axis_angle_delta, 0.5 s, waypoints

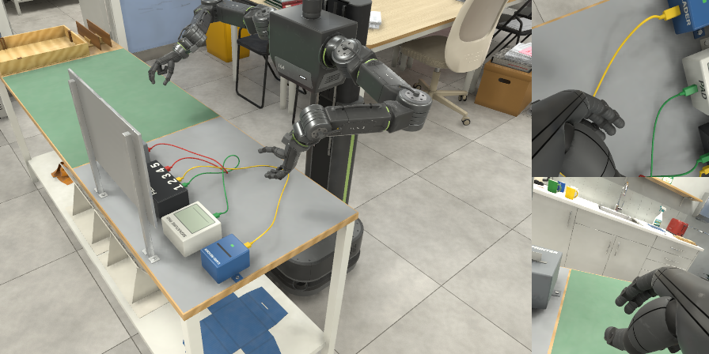R 482 -300 183, 36 25 -90, 87 -42 24, 27, tips 13 33 104, 18 73 105, 3 73 106, -9 32 49, -18 32 45. L 497 319 174, 39 -85 -36, 8 -36 93, 60, tips 12 -3 104, 18 -75 106, 3 -76 105, -11 -76 102, -23 -77 91. Base. Camera 1152 1149 912, -50 -63 -60, -79 62 1

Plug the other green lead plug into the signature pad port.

done
